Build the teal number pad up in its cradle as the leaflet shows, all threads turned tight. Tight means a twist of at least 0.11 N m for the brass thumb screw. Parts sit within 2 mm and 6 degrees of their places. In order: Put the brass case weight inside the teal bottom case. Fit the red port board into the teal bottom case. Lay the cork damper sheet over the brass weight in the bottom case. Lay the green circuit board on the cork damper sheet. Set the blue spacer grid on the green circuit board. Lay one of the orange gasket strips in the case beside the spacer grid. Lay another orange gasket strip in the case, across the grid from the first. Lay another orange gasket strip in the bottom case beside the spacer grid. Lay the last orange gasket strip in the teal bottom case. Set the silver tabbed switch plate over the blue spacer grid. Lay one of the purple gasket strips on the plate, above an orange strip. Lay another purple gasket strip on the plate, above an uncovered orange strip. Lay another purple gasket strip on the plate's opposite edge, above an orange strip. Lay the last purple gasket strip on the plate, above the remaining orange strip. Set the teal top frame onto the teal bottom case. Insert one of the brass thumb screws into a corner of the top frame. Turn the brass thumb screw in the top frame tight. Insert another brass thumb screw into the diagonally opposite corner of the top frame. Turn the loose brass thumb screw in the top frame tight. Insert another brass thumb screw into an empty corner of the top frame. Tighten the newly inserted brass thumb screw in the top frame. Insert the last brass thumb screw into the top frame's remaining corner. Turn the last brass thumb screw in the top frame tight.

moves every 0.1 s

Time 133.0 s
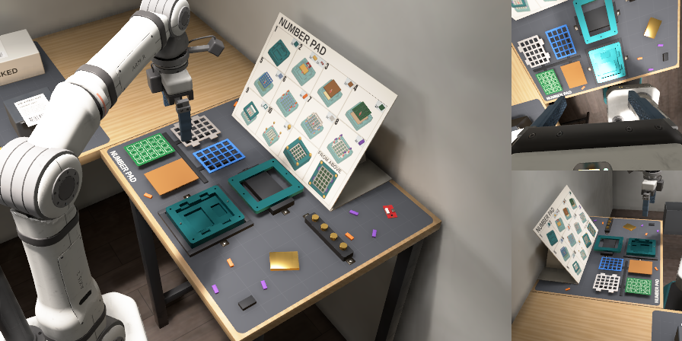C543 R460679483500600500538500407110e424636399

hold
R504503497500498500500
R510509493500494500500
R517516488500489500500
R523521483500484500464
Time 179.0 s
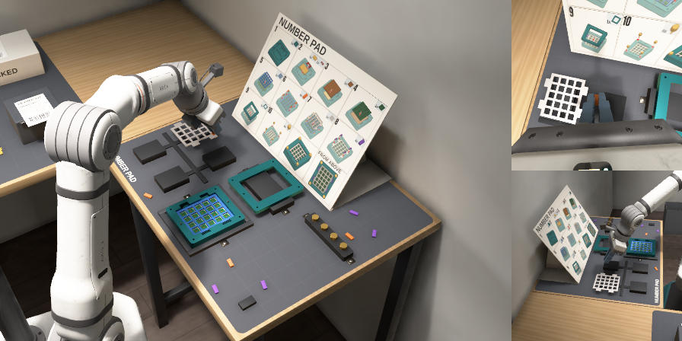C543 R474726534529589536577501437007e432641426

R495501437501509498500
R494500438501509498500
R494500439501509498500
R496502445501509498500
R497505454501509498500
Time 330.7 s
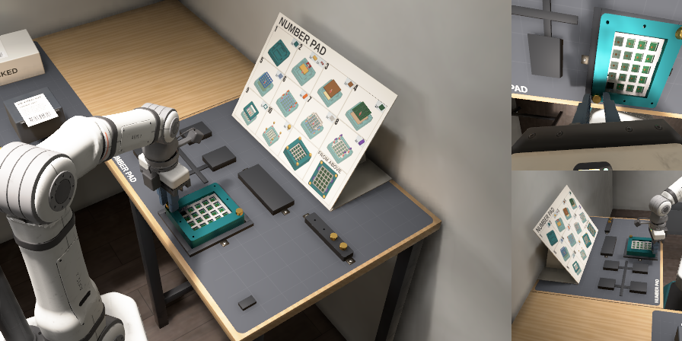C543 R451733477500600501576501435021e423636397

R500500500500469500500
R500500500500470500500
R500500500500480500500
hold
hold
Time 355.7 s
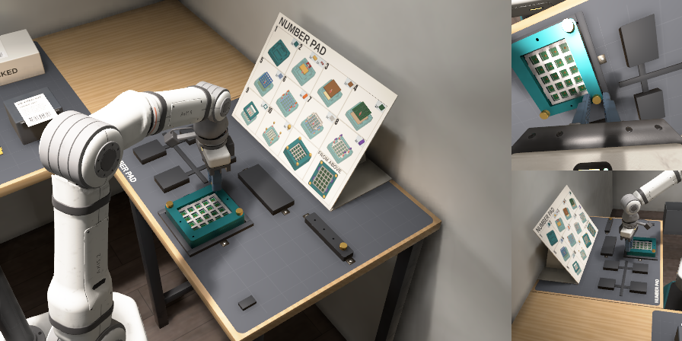C543 R475733493500600500456500590021e435639418

R500500500501446500500
R500500500500466500500
R500500500500487500500
R500500500
R500499499500500500486
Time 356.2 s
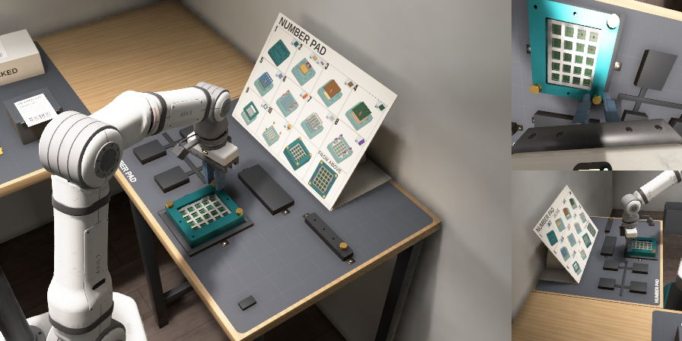C543 R476733493500600500424500565021e435639417

hold
R500500500
hold
hold
hold
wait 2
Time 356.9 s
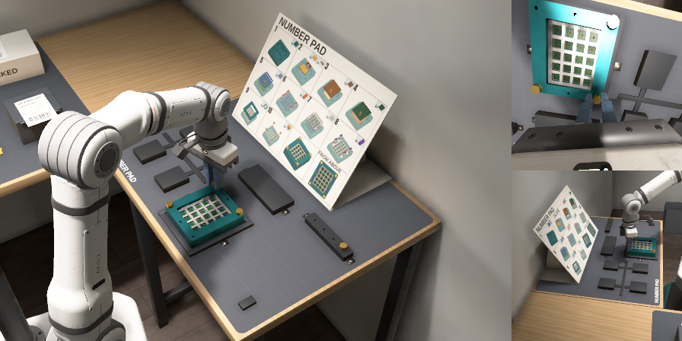C543 R475733493500600500424500565014e435639417

R500500500500524500500
R500500500500547500500
R500500500500557500500
R500500500500557500500
R500500500500557500500
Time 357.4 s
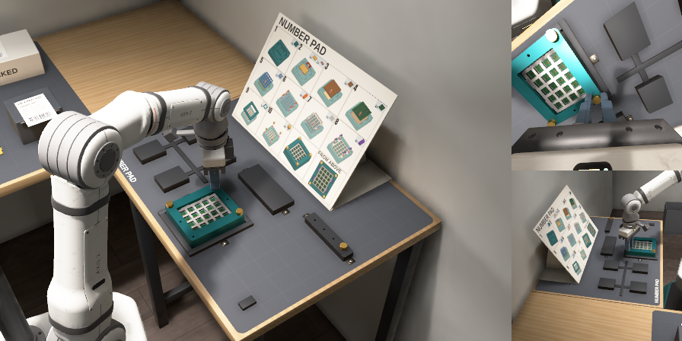C543 R475733493500600500498500600014e435639417

R500500500499558500500
R500500500499558500500
R500500500499558500500
R500500500499558500500
R500500500499557500500
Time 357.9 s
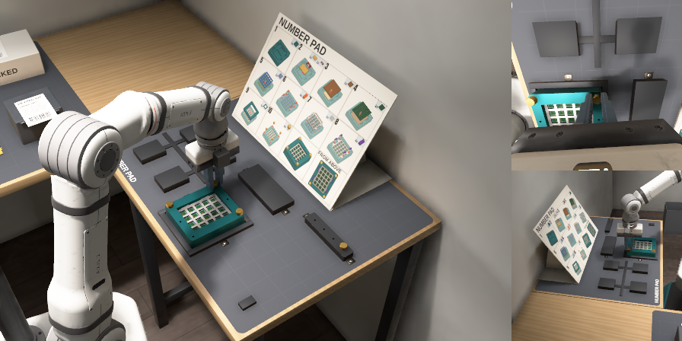C543 R475733493500600500586500551014e435639417

R500500500500557500500
R500500500500558500500
R500500500500558500500
R500500500500558500500
R500500500500558500500
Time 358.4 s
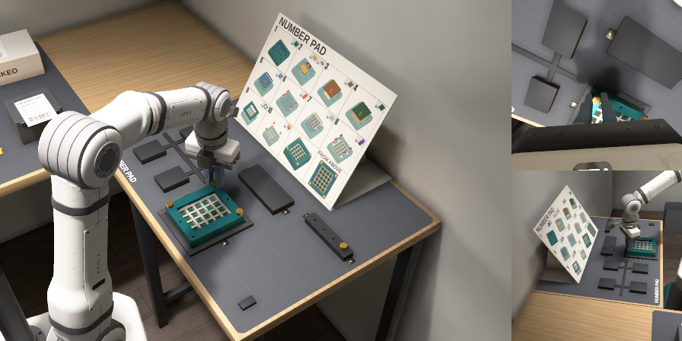C543 R475733494500600500587500451014e435639417

R500500500500558500500
R500500500500557500500
R500500500500557500500
R500500500500558500500
R500500500500558500500
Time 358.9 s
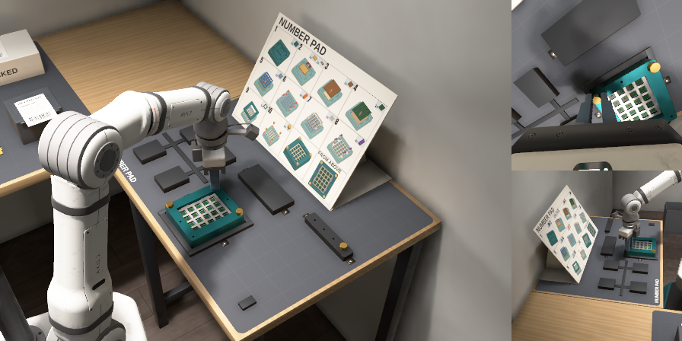C543 R476733493500600500501500400014e435639417

R500500500499558500500
R500500500499558500500
R500500500500557500500
R500500500500557500500
R500500500500558500500
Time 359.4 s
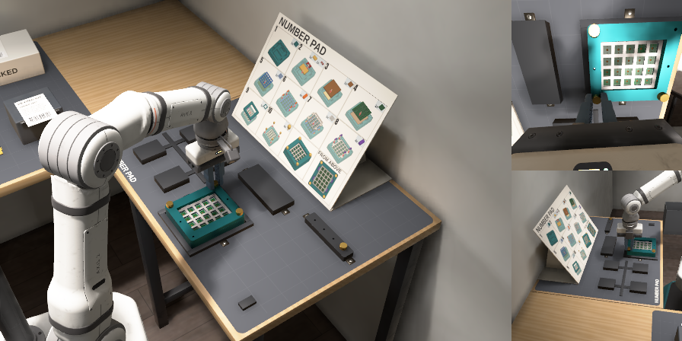C543 R475733493500600500414500448014e435639417

R500500500500558500500
R500500500499558500500
R500500500499554500510
R500500500500534500507
R500500500500513500500
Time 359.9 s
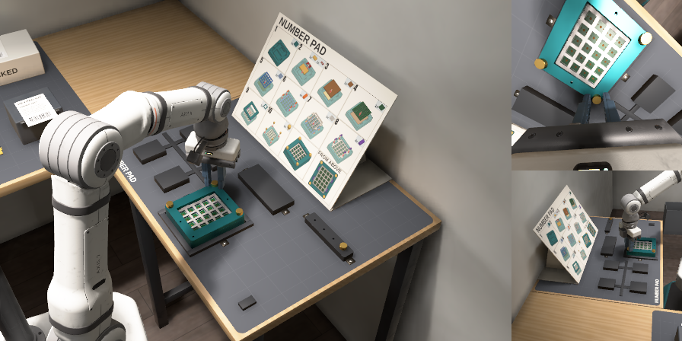C543 R475733493500600500404499528021e435639417

hold
R500500500500496500500
R500500500500477500500
R500500500500456500500
R500500500500444500500
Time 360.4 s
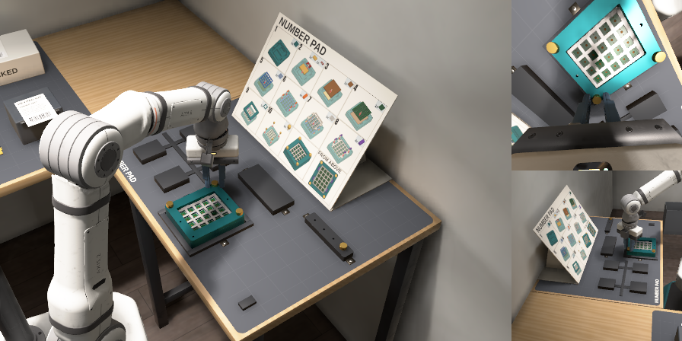C543 R476733493500600500401500487021e435639418

R500500500500442500500
R500500500500442500500
R500500500500443500500
R500500500500443501500
R500500500500442501500
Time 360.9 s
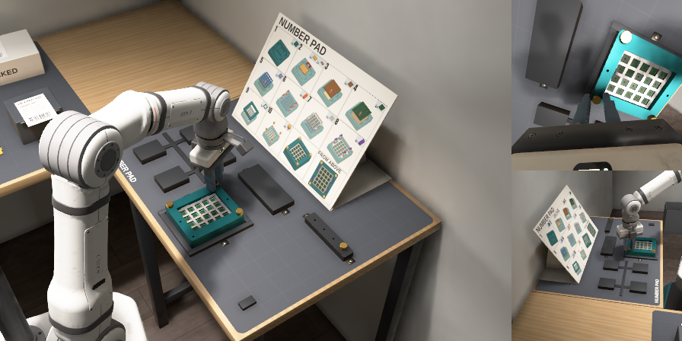C543 R476733493500600500462500408021e435639418

R500500500500442501500
R500499500501442500500
R500499500501443500500
R500500500500443500500
R500500500500442500500
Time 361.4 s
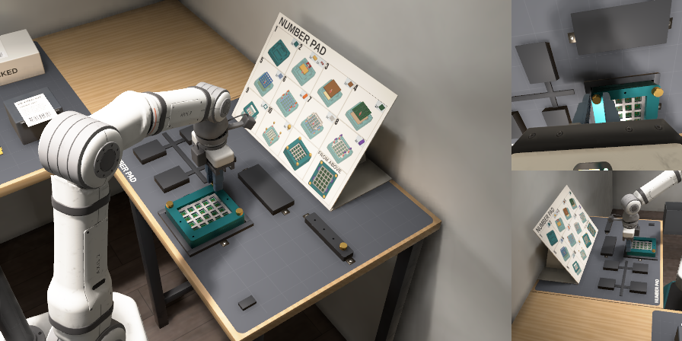C543 R476733494500600500561500421021e435639417

R500500500500442500500
R500500499500442500500
R500500500500442500500
R500500500500443500500
R500500500500443500500
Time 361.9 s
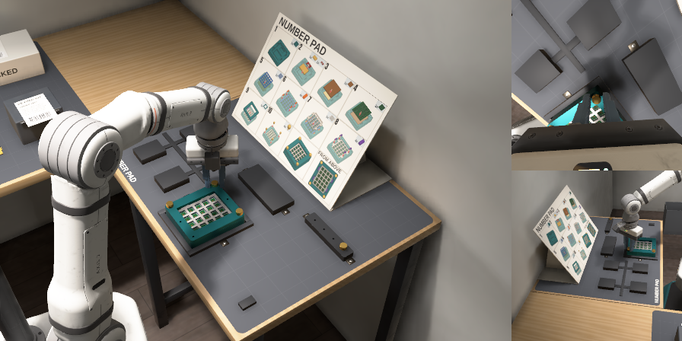C543 R476733493500600500599500513021e435639417

R500500500500442500500
R500500500500442500500
R500499500500442500500
R500500500500442500500
R499500500500443500500
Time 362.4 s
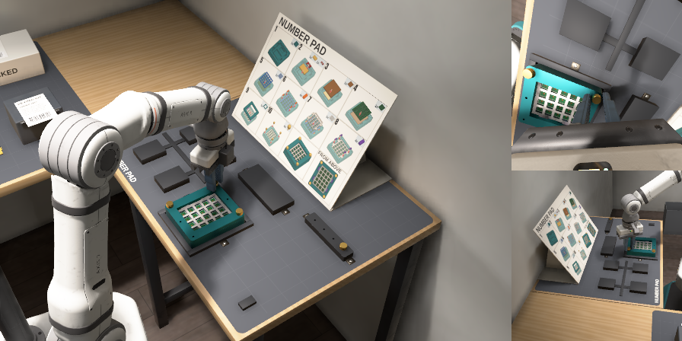C543 R476733493500600500538500593021e435639417

R499500500500443500500
R500499500500442500500
R500500500500442500500
R500500500500442500500
R500500500500446501500
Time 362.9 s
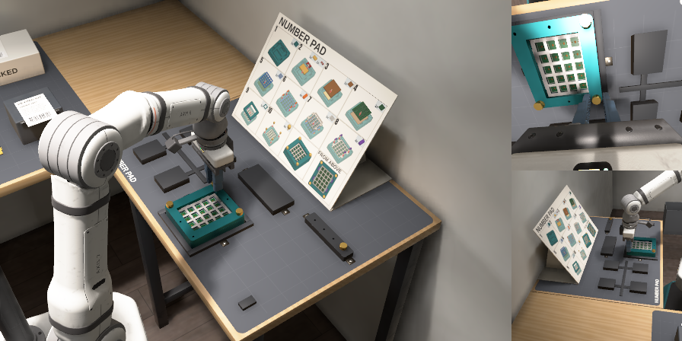C543 R475733494500600500439500579021e435639417

R500500500500466501500
R500500500500487500500
hold
R500499500500500500486
hold
hold
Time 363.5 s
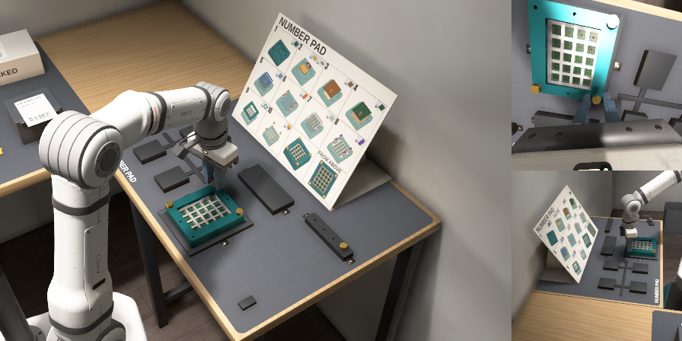C543 R475733494500600500424500565020e435639418

hold
R500500500
hold
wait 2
R500500500500523500500
R500500500500547500500
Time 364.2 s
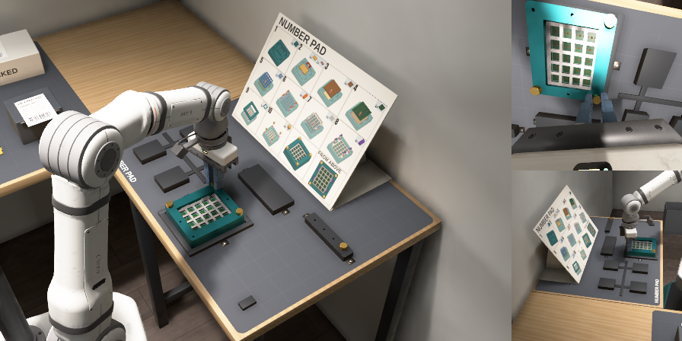C543 R475733493500600500432500574014e435639418

R500500500500557500500
R500500500500557499500
R500500500500558499500
R500500500500558500500
R500500500500558500500
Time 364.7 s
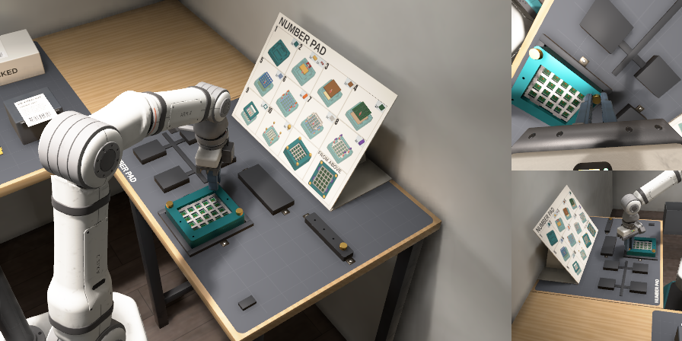C543 R476733493500600500530500596014e435639417

R500500500500557500500
R500500500500557500500
R500500500500558500500
R500500500499558500500
R500500500499558500500
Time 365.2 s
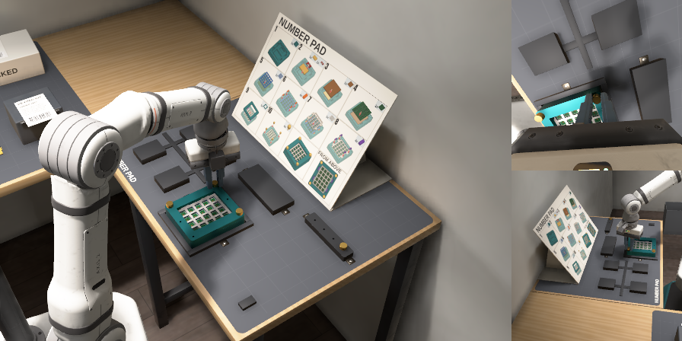C543 R475733493500600500595500532014e435639417

R500500500500558500500
R500500500500558500500
R500500500500557500500
R500500500500557500500
R500500500500558499500
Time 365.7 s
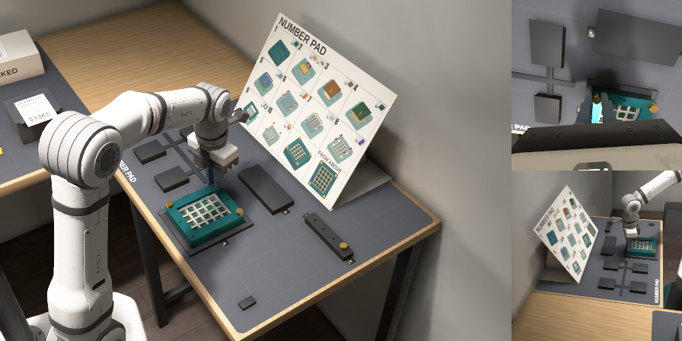C543 R475733493500600500568501427014e435639417

R500500500499558499500
R500500500499558500500
R500500500500558500500
R500500500500557500500
R500500500500557500500
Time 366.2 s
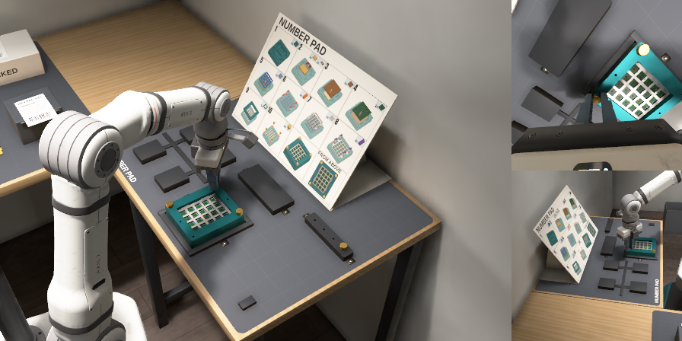C543 R475733493500600500471500404014e435639418

R500500500500558500500
R500500500500558500500
R500500500500558500500
R500500500499558499500
R500500500499558499500
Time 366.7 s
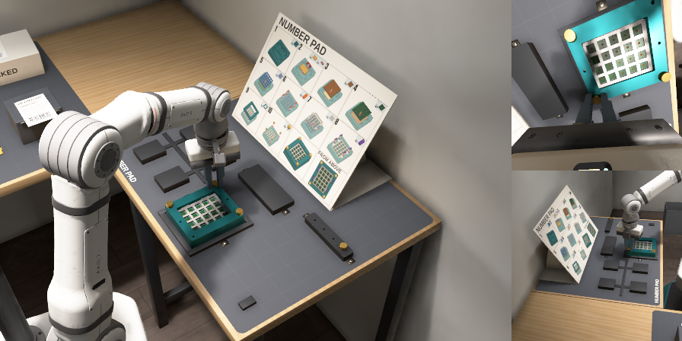C543 R475733494500600500405500468014e435639418

R500500500500553500510
R500500500500534500507
R500500500500513500500
hold
R500500499500496500500
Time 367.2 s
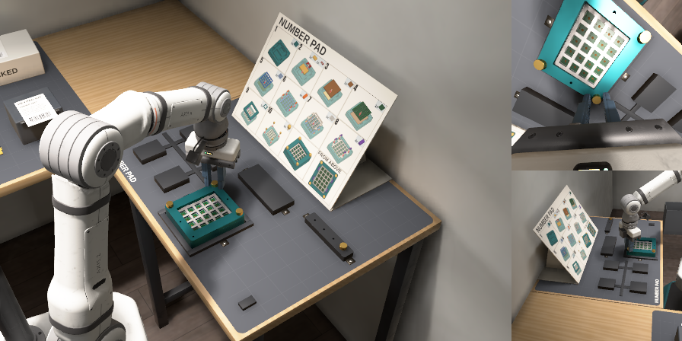C543 R475733494500600500404500529021e435639418

R500500500500477500500
R500500500500456500500
R500500500500445500500
R500500500500442500500
R500500500500442500500
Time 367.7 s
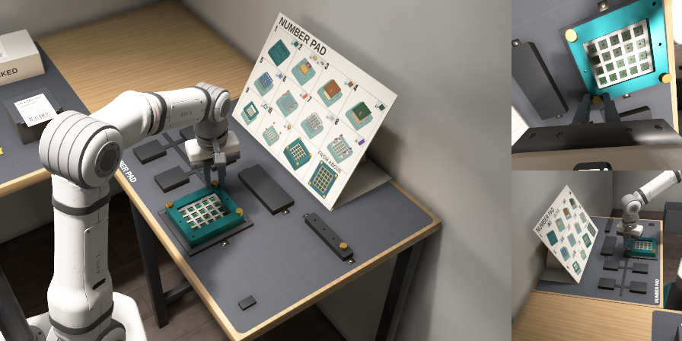C543 R476733493500600500410500457021e435639418

R500500500500442501500
R500499500500442501500
R500500500500443501500
R500500500501443500500
R500500500500442500500
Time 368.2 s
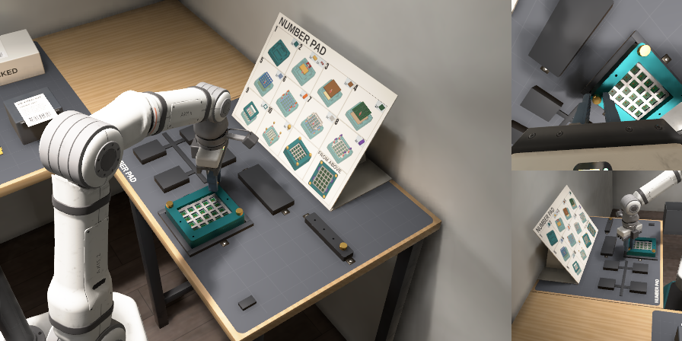C543 R475733493500600500482500402021e435639418

R500499500500442500500
R500500500500442500500
R500500499500443501500
R500500500500443501500
R500500500500442500500
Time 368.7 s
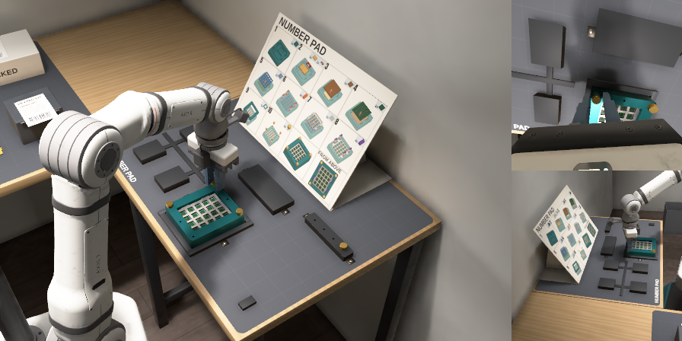C543 R476733493499600500582500443021e435639418

R500500500500442500500
R499499500500442500500
R500500500500442500500
R500500500500443500500
R500500500500443500500
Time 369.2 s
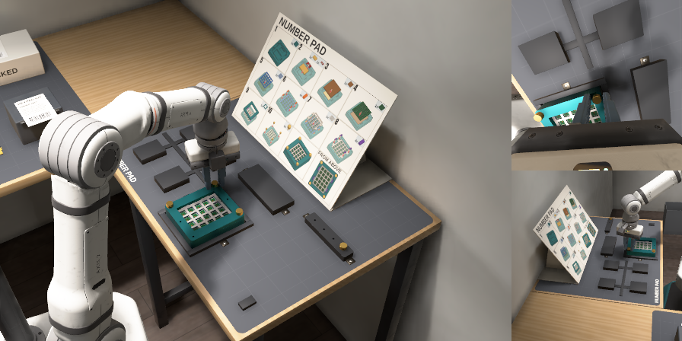C543 R475733493500600500590500543021e435639418

R500500500500442501500
R500500500500442501500
R500500500500442500500
R500499500501442500500
R500499500501443500500
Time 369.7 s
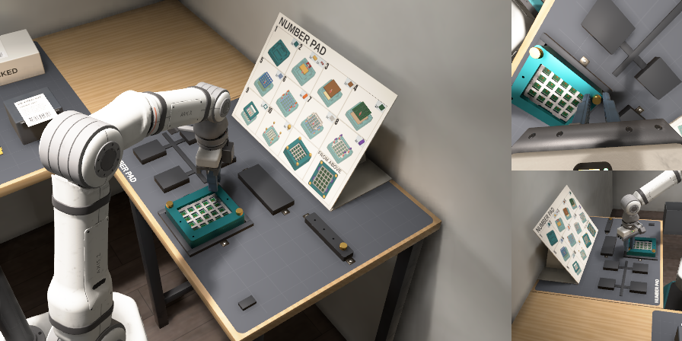C543 R475733494500600500517500598021e435639418

R500500500500443500500
R500500500500442500500
R500500500500446500500
R500500500500466500500
R500500500500487500500
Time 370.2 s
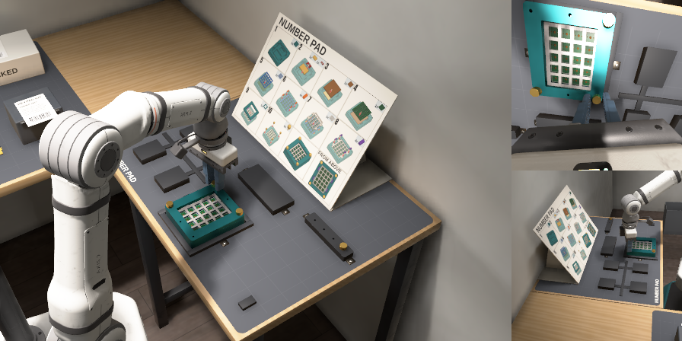C543 R475733494500600500425500567021e435639418

hold
R500500500500500500486
hold
hold
hold
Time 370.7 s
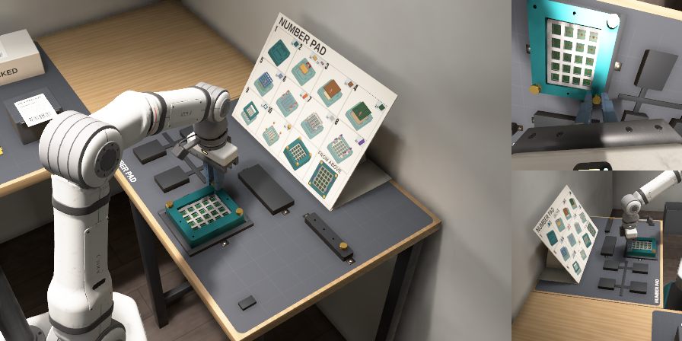C543 R476733494500600500424500565015e435639418

hold
hold
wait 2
R500500500500523500500
R500500500500547500500
R500500500500557500500
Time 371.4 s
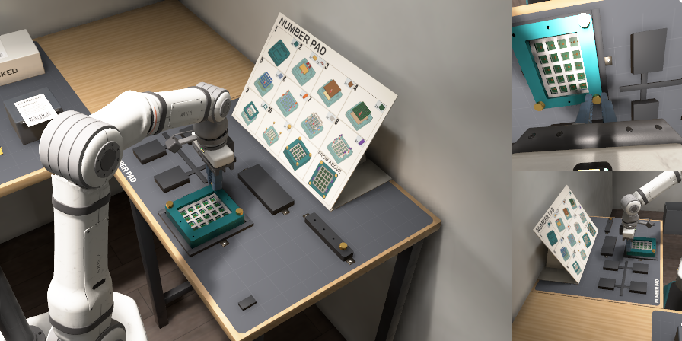C543 R476733494500600500449500586014e435639418

R500500500500557500500
R500500500500557500500
R500500500500558500500
R500500500500558500500
R500500500500558500500
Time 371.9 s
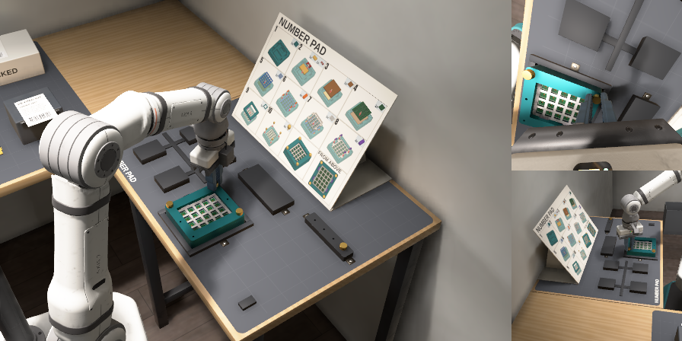C543 R476734493500600500557500582014e435639418

R500500500500558500500
R500500500499558499500
R500500500499557500500
R500500500500557500500
R500500500500558500500
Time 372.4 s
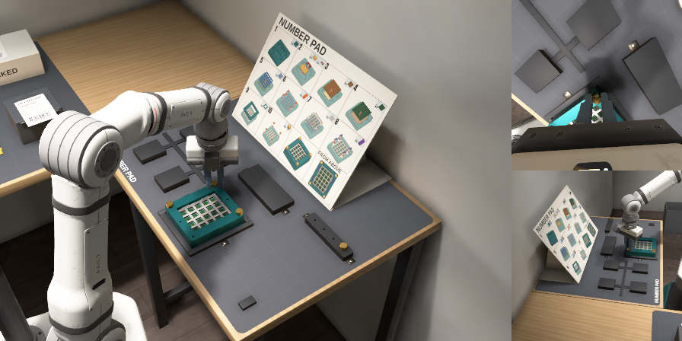C543 R475734493500600500600500492014e435639418

R500500500500558500500
R500500500500558500500
R500500500500558499500
R500500500500558499500
R500500500500555500500
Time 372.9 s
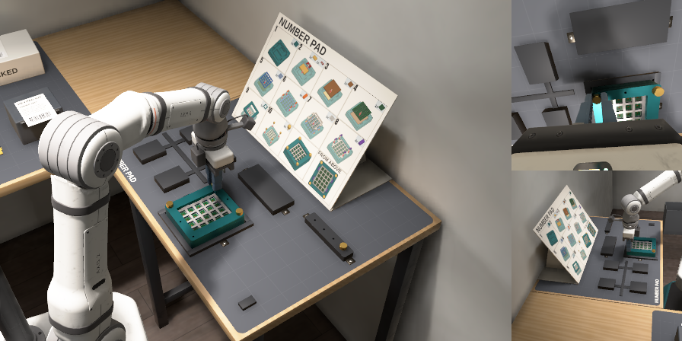C543 R475734493500600500551500414014e435639417

R500500500500545500500
R500500500500534500500
R500500500500529500500
R500500500500528500500
R500500500500527500500
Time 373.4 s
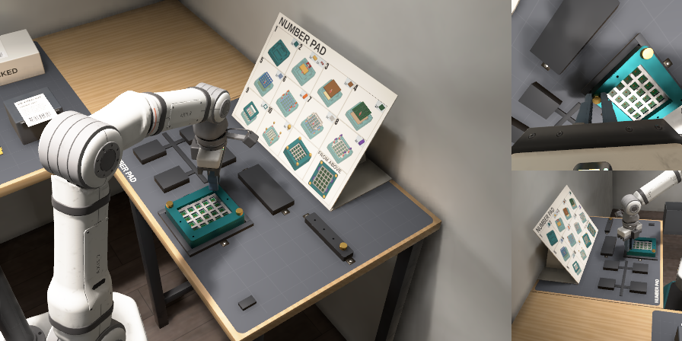C543 R475734493500600500483500401014e435639417

R500500500500527500500
R500500500500527500500
R500500500500527500500
R500500500500527500500
R500500500499526500500
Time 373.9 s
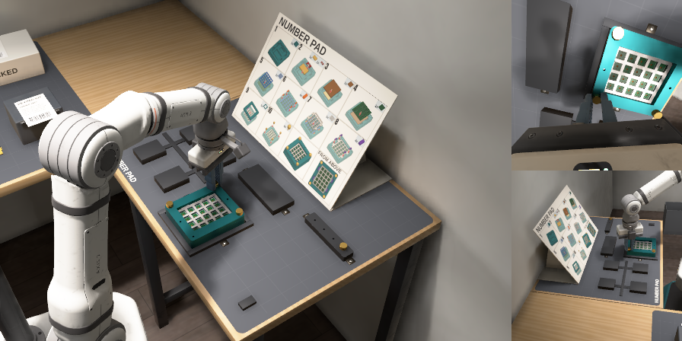C543 R475734494500600500439500421014e435639417

R500500500499520500500
R500500500500514500500
R500500500500498500500
hold
hold
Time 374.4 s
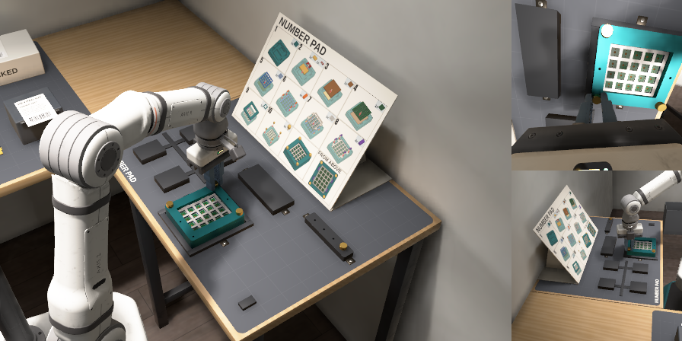C543 R475734493500600500431500427014e435639418

hold
hold
R500500500500516500500
R500500500500533500500
R500500500500542500500
R500500500500542500500
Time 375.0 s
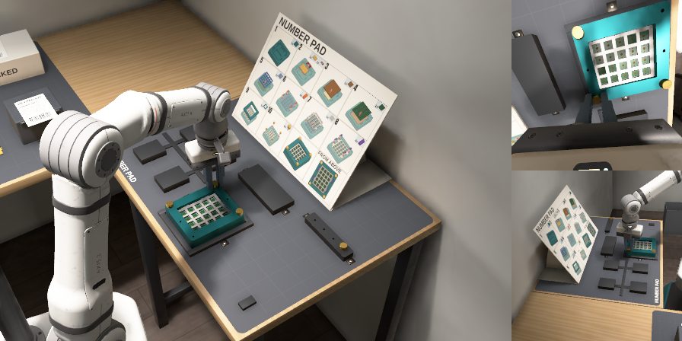C543 R475734494500600500406500465015e435639418

R500500500500541499500
R500500500500539499500
R500500500500532500500
R500500500500524500500
R500500500500514500500
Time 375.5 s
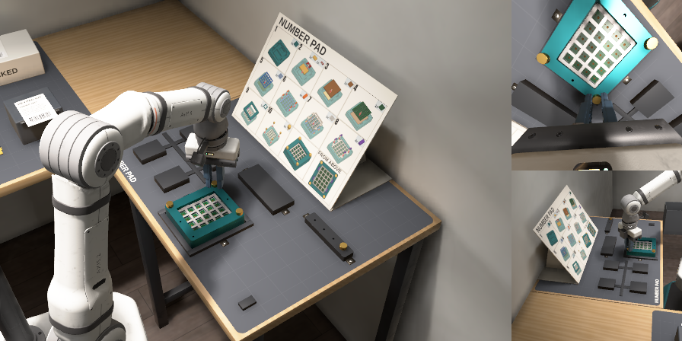C543 R475734494500600500402500520015e435639418

hold
hold
R500500500500500500510
R500500500500500500509
hold
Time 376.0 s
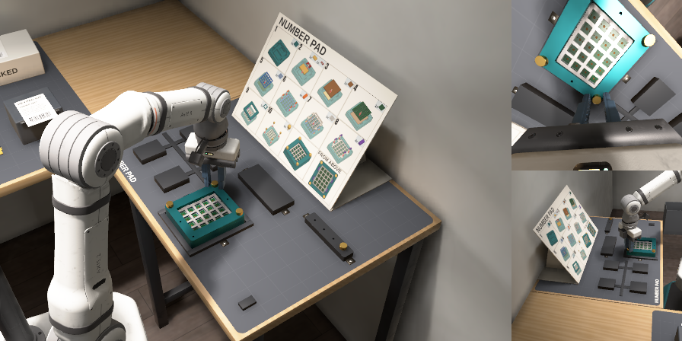C543 R475734494500600500403500522024e435639418

hold
hold
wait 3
R501491499500498500500
R505483497500495500500
R517482489500491500500
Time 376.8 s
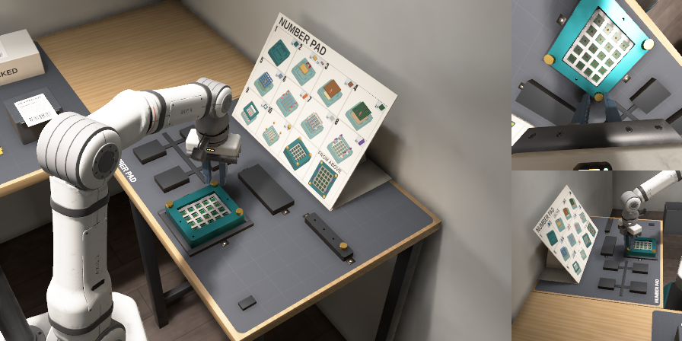C543 R477729493500600500402500517023e434639417

R530488482500488500500
R541494476500487500500
R546497473500487500500
R549499472500488500500
R549500471500488500500
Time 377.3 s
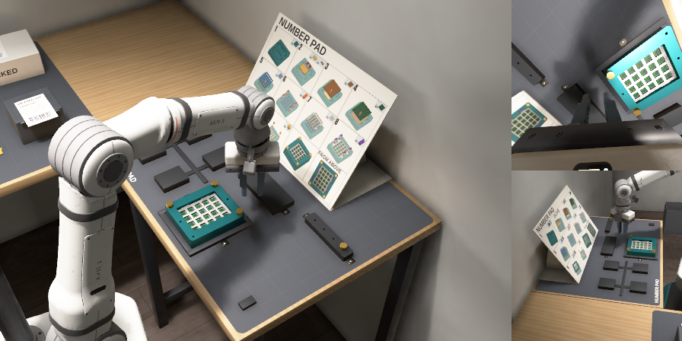C543 R500727479500600500400500495023e439639414

R549500471499487500500
R549500471499487499500
R549500472500487499500
R549500472500488500500
R549500472500488500500
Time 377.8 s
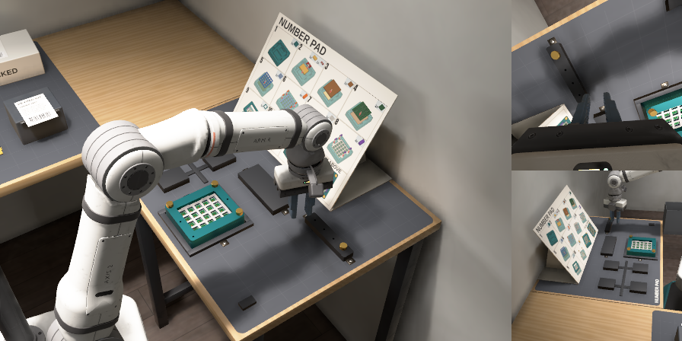C543 R525727464499600500404499472023e450642414

R548501472500487499500
R544503474500487499500
R538507478500487500500
R526512484500487500500
R516515490500488499500
